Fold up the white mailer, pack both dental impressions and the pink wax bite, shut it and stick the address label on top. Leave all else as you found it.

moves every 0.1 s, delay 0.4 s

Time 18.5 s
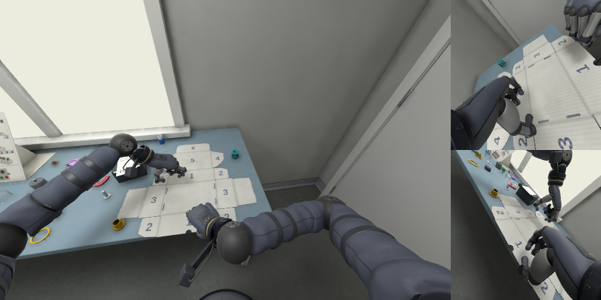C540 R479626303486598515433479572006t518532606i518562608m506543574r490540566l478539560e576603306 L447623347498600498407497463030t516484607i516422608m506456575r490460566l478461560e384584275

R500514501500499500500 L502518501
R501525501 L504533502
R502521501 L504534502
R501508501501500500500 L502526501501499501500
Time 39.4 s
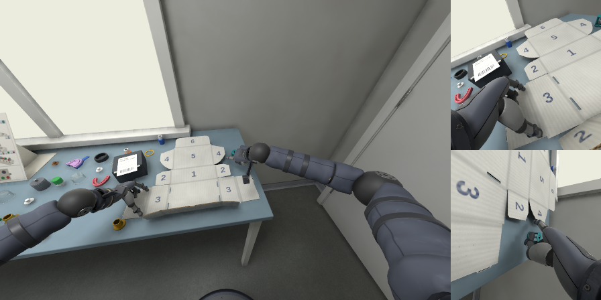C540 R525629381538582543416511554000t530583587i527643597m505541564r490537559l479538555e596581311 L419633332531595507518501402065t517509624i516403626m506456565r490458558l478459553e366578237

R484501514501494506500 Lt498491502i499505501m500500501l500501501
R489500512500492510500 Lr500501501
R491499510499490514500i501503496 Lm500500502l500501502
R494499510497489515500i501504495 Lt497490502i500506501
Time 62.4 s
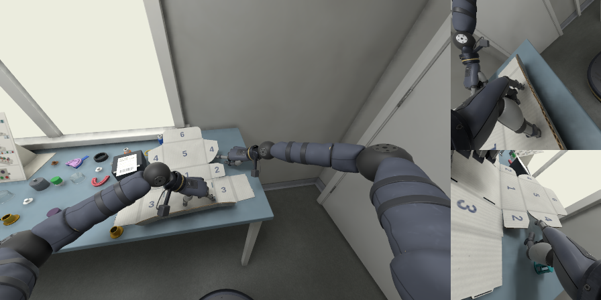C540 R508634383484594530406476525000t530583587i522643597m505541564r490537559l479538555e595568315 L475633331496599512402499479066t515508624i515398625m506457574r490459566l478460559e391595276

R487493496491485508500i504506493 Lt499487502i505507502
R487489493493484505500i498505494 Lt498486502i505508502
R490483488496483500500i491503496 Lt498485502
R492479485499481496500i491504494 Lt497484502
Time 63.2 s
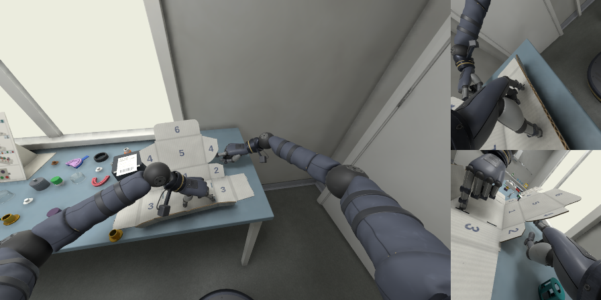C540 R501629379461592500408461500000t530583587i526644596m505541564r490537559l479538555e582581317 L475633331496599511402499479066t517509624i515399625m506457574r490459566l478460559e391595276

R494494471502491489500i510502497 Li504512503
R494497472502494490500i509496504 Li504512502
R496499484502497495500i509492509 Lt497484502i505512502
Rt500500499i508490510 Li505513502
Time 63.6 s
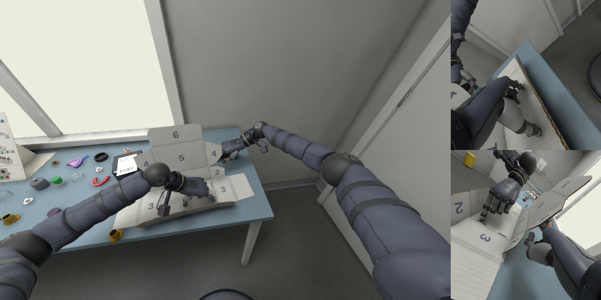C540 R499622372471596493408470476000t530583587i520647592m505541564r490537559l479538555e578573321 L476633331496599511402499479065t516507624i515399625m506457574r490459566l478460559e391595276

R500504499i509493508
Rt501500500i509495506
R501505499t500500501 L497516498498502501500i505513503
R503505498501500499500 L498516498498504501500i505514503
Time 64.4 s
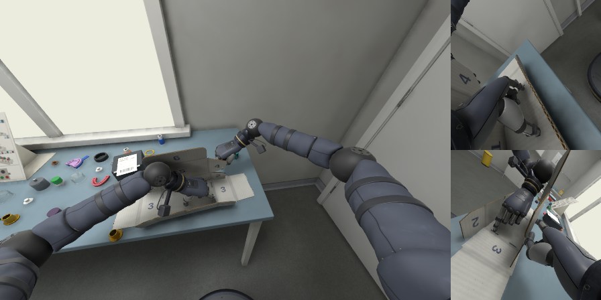C540 R497619361482598494407481469000t530583586i526645595m505541564r490537559l479538555e582569320 L476633331496599512402499479063t514506624i515400625m506457574r490459566l478460559e391595276

R508506496501502499500i510499500 L498516499498506501500
R508505496501502499500i510500499 L498516499498506501500i504514503
R507504496501502499500t500500501i509500498 L498516500498506501500t495485502
R507504496501502500500t500499500i509499499 L498517500499506501500
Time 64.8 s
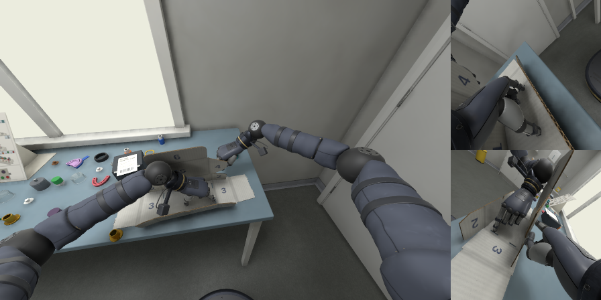C540 R499619360482598495405482475000t530583586i526645596m505541564r490537559l479538555e586568319 L476633331497599512401499485062t516506624i515401625m506457574r490459566l478460559e392595277

R506503497500501500500i509498502 L497517500499506501500t494487502
Rt500498500i509493508 Li502512502
Rt500498500i508491510 L496517500t494489501
Rt500499499i508490511 Lt494490500i502511501
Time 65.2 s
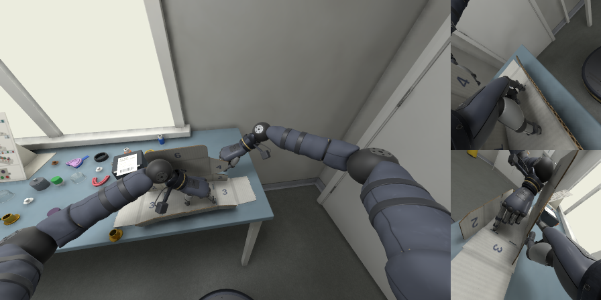C540 R502619358483598496403482481000t530583585i526647593m505541564r490537559l479538555e591567317 L477633330498599511400499491060t517504625i517402626m506457574r490459566l478460559e392595278

Rt500501500i508490510 Lt496492500
R502505500t500502501i508490510 Lt498494500i502510501
R501507507501496501500i508490510 L495517500498501501500t500495500
R497510522500494506500t500501501 L495516500498502501500t502496501
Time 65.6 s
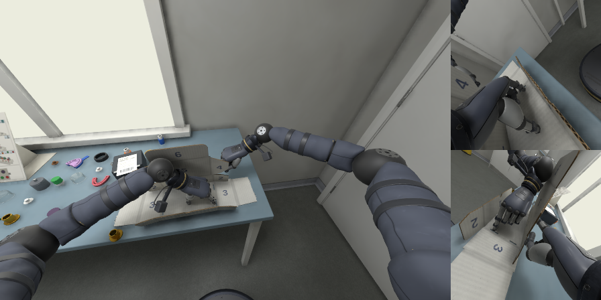C540 R503619358483598496403482485000t530582585i526646593m505541564r490537559l479538555e593567316 L478632330498599512400499495057t514501626i516403626m506457574r490459566l478460559e393594279

R494513534499494511500t500500501 L495516499498503501500t503497501i501509502
R495515536498497513500t500500501i503499500 L495516499498504501500t505498501
R500515531498502513500i496506493 L494516498498505501500t505499501i502508502
R506516525499507512500i491508492 L494516497498504501500t505500500i503507501
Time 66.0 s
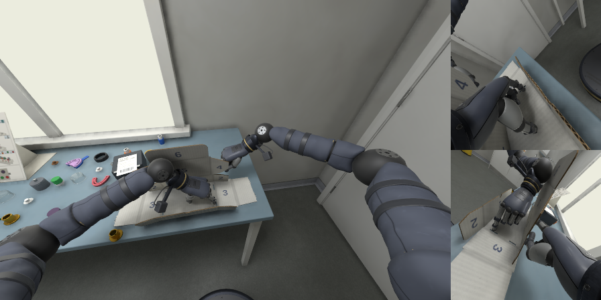C540 R502619360480598496404480483000t530583585i528641600m505541564r490537559l479538555e590569317 L477633331498599512400498496055t509500625i516403625m506457574r490459566l478460559e393595279

R512517520500510510500i491509489e502516494 L495516497498504500500t505501500
R516517518500511507500i491508490e507511493 Lt505502500
R521515516500512504500i495506492 Li505506502
R525513515500511501500i502500501 Lt505502500i505505502
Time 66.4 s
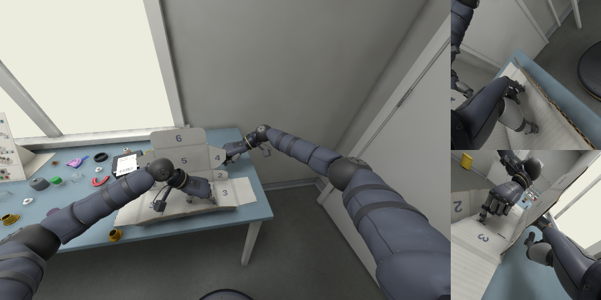C540 R501625372463593493409462483000t530583586i530640600m505541564r490537559l479538555e581579318 L478633330498599513400498501055t512500625i514404626m506457574r490459566l478460559e393594279

R530510513500510498500i506496506 Li505504502
R532508512499509496500i506496505 Lt506504499i506504501
R534506510499508495500i503498503 Li506503501
R534505509499507493500i501498503e517491495 Lt506505499
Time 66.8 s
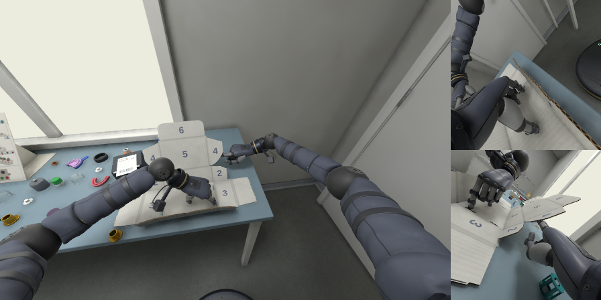C540 R507630378454589498411454496000t530583586i520649589m505541564r490537559l479538555e583583316 L478633330498599513400498503056t513501625i513405625m506457574r490459566l478460559e393594279

R529504507500506494500e515491497 Li506503501
R515502505500503497500i500499500 Lt506506500i506502501
R504501502i501501498
Ri501503497 Lt506505500i505501501
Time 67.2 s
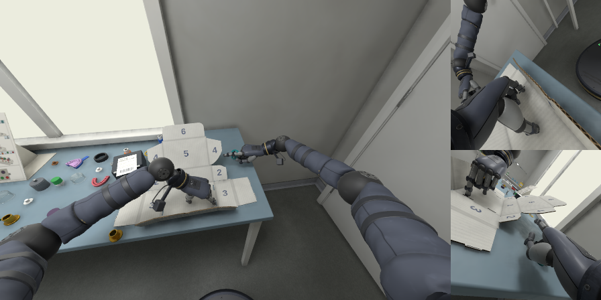C540 R523634384459591504409459509000t530583586i526646594m505541564r490537559l479538555e592582312 L478633330498599513400498503056t514502624i514404626m506457574r490459566l478460559e393594279

Ri501504495 Lt506504499
Ri500503497 Li505501501
Ri500499501
R498501500
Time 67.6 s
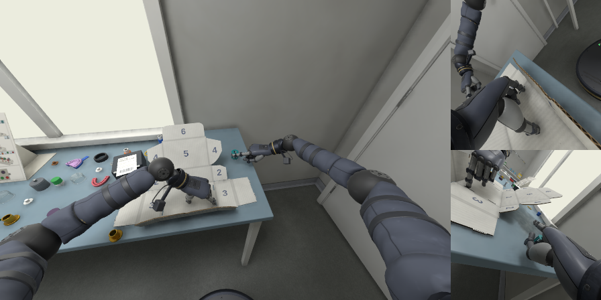C540 R529634385463593506408463513000t530583586i526643598m505541564r490537559l479538555e594581311 L478633330499599513400498503059t515504625i515404626m506457574r490459566l478460559e393594279

Ri500498502
Lt503498501i506502501
Ri500499501 Lt502497501
hold
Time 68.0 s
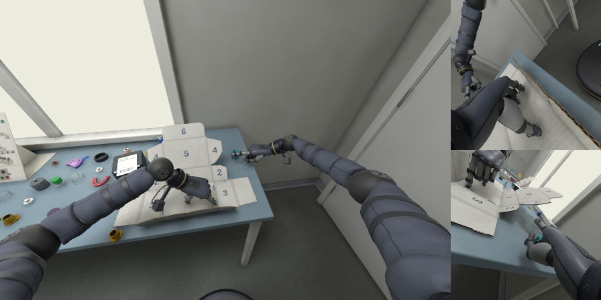C540 R529634385463593506408463513000t530583586i527646594m505541564r490537559l479538555e595581311 L477633330499599513400499503063t517507624i515402626m506457574r490459566l478460559e393594279

Lt500494501i504503500
L497513497t499488500i501508499
L498511498t498485495i501500500
L498508499499500500500t499484493i501501501
L500505499500500499500t499483489i501502502
L500503500500500499500t501485486
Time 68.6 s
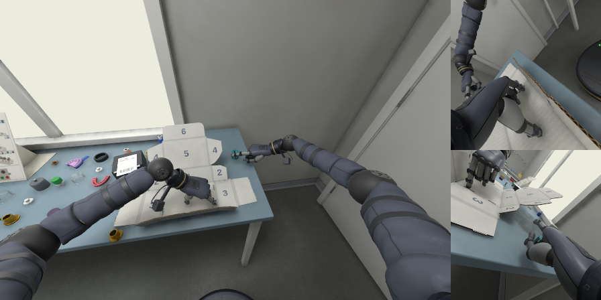C540 R529634385463593506408463513000t530583586i527643597m505541564r490537559l479538555e595581311 L477633330499599513400499503064t517508624i515401625m506457574r490459566l478460559e393594279

L501500501500500500500t500488496i501513502
L500491501t500487501i502526501m500500497r500500497l501500498
L498481500498500502500t501484498i503539497
L488480499497496502500t502482488i503532489m500500497r500500497l501500497
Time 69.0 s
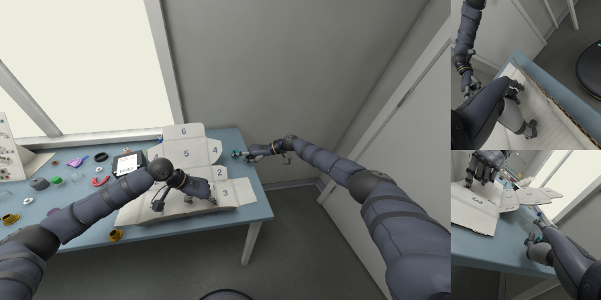C540 R529634385463593506408463513000t530583586i527643597m505541564r490537559l479538555e595581311 L477633330499599513400499503048t515492617i514400625m506457574r490459566l478460559e393594278

L477486499498490501500t502488488i503515479m500500497r500500497l501500498
L465493498498485500500t499513498i498477494m500500504r500500503l500501503
L458498497497483499500i498480493m500500504
L454500497497481499500t500505504i500499497m500500502r500500502l500500502
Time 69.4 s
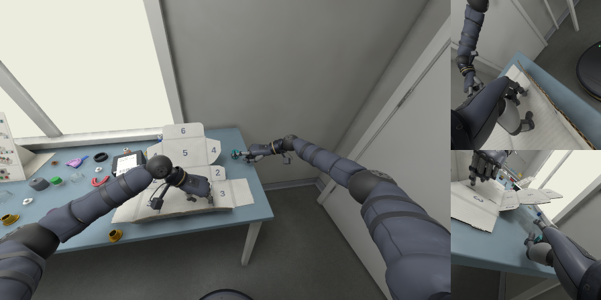C540 R529634385463593506408463513000t530583586i527643597m505541564r490537559l479538555e595581311 L477628330499599511400498503011t516471611i516434625m506457571r490460563l479460557e392592279

L454500497498481500500t501501501i501504494m500500501r500500501l500500501
L455500496498482500500t500503500i500498498
L454500495497483500500
L453499492497485499500
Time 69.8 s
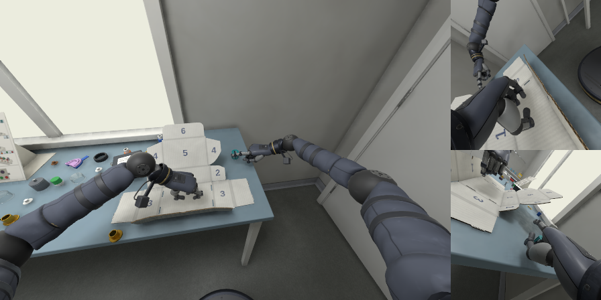C540 R529634385463593506408463513000t530583586i527643597m505541564r490537559l479538555e595581311 L462625329497600507402498481022t516478606i516425611m506457574r490460566l479461559e381588267

L452499488498487499500
L451498484498490499500
L450497480498492499500
L455499474499494500500
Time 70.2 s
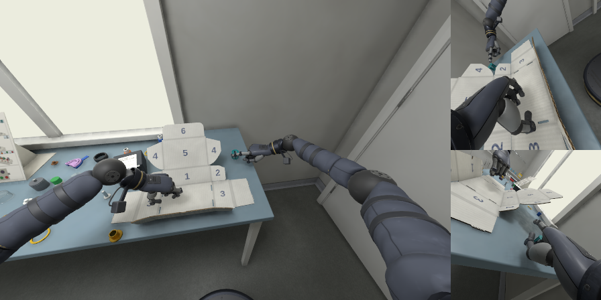C540 R529635385463593506408463513000t530583586i527643597m505541564r490537559l479538555e595581311 L444625327496600503409498459023t516479606i516427607m506457574r490460566l478461560e374583256

L462502467499495500500
L472505459499496500500
L480508454499496500500
L489506466
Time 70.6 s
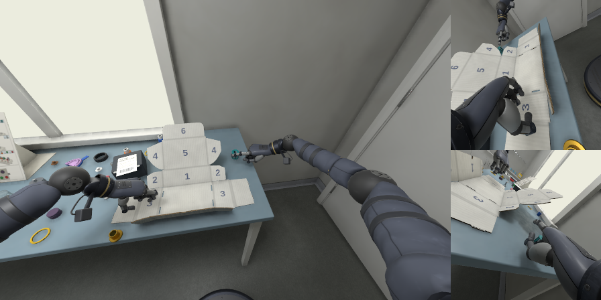C540 R529635385463593505408463513000t530583586i527643597m505541564r490537559l479538555e595581311 L421624318498600500418498443025t516481606i516425607m506457574r490460566l478461560e365568234

L495502486
L499501499
hold
hold
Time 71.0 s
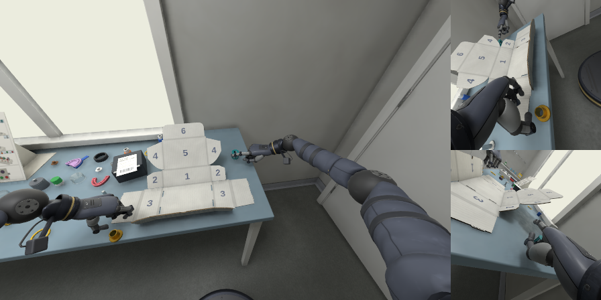C540 R529635385463593506408463513000t530583586i527643597m505541564r490537559l479538555e595581311 L411626303498600499421498439025t516481606i516425607m506457574r490460566l478461560e364552222

hold
L500507499500501500500
L499515500500502500500
L499518500500502500500
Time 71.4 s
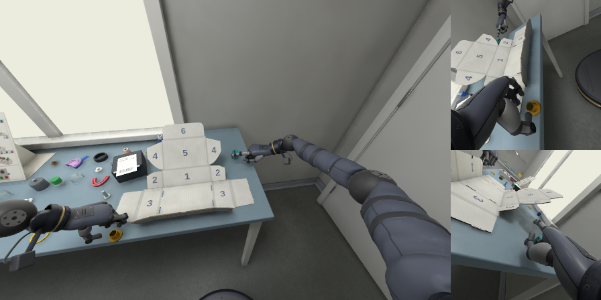C540 R529635385463593505408463513000t530583586i527643597m505541564r490537559l479538555e595581311 L410627299498600498421497439025t516481606i516425607m506457574r490460566l478461560e364548219

L499516500500502500500
L499510500
L500504500500501500500
hold
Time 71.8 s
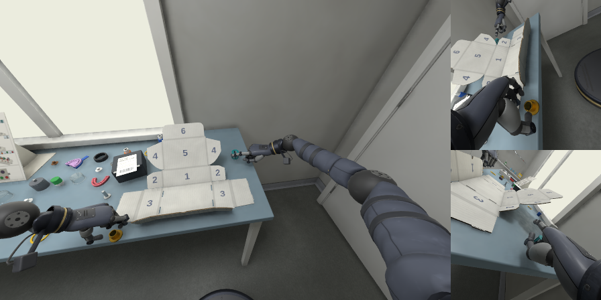C540 R529635385463593506408463513000t530583586i527643597m505541564r490537559l479538555e595581311 L410630299498600498420497440025t516481606i516425607m506457574r490460566l478461560e364550220

hold
Lt501497500i501504500
Lt501496500i501505500
hold
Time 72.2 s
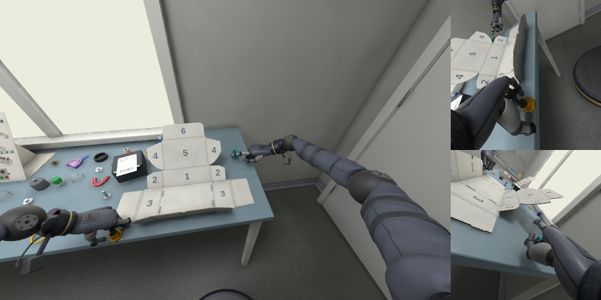C540 R529635385463593506408463513000t530583586i527643597m505541564r490537559l479538555e595581311 L409634299498600498419497442025t516481606i516425607m506457574r490460566l478461560e364552221

Li500505500
Li500505500
Lt500497500i500505500
Lt500497500i501505500
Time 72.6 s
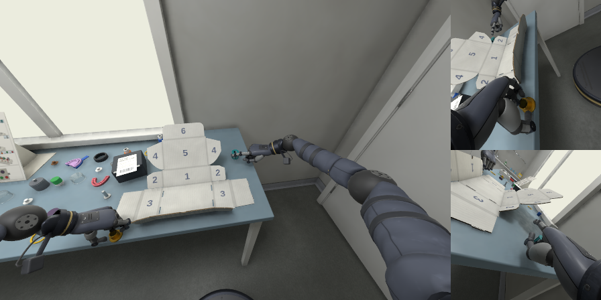C540 R529635385463593506408463513000t530583586i527643597m505541564r490537559l479538555e595581311 L409634299498600498419497442020t517478606i517429607m506457574r490460566l478461560e364552221

Lt500496500i500505500
Lt500496500i500505500
Lt500501500i500501500
Lt500499499i500502498m500500499r500500499l500499499
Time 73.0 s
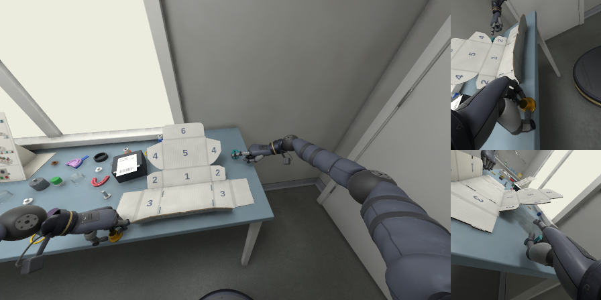C540 R529635385463593506408463513000t530583586i527643597m505541564r490537559l479538555e595581311 L409634299498600498419497442015t517475606i517435608m506457574r490460566l478461560e364552221

Lt500496498i501505497m500500497r500500497l501500497
Lt501494498l501499497
Li501505498m500500497r500500497
Lt500495498i501507497m500500497r500500497l501499497
Lm500500497
Lm500500497r500500497l500500498
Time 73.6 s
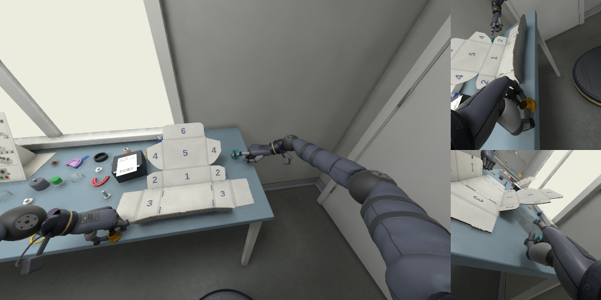C540 R529635385463593506408463513000t530583586i527643597m505541564r490537559l479538555e595581311 L409634299498600498419497442011t517473606i518437607m506457572r490460564l479461558e364552221

L499500501m500500497r500499497l500500498
L498500506
L496500512m500500497r500499497l500499498
L496500515
